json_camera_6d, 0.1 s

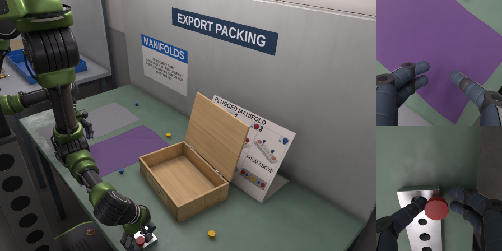R -159 388 964, -1 84 54, -75 35 -56, 30, tips 0 -24 145, 12 23 146, -12 23 146. L -461 61 1323, 36 81 46, -31 57 -76, 30, tips 0 24 146, 12 -22 146, -12 -23 147. Base. Camera 871, 1 -84 -54
{"right": {"position": [-0.159, 0.388, 0.964], "rotation": [0.664, 0.407, -0.627, -0.748, 0.355, -0.562], "gripper": 0.030, "thumb": [0.000, -0.024, 0.145], "index": [0.012, 0.023, 0.146], "middle": [-0.012, 0.023, 0.146]}, "left": {"position": [-0.461, 0.061, 1.323], "rotation": [0.880, -0.130, -0.456, -0.311, 0.568, -0.762], "gripper": 0.030, "thumb": [0.000, 0.024, 0.146], "index": [0.012, -0.022, 0.146], "middle": [-0.012, -0.023, 0.147]}, "base": [0.000, 0.000, 0.000]}

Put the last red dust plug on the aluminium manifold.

{"right": {"position": [-0.154, 0.375, 0.961], "rotation": [0.665, 0.407, -0.627, -0.747, 0.353, -0.563], "gripper": 0.030, "thumb": [0.000, -0.024, 0.146], "index": [0.012, 0.023, 0.146], "middle": [-0.012, 0.022, 0.146]}, "left": {"position": [-0.461, 0.061, 1.323], "rotation": [0.880, -0.129, -0.456, -0.312, 0.567, -0.762], "gripper": 0.030, "thumb": [0.000, 0.024, 0.146], "index": [0.012, -0.023, 0.146], "middle": [-0.012, -0.023, 0.146]}, "base": [0.000, 0.000, 0.000]}
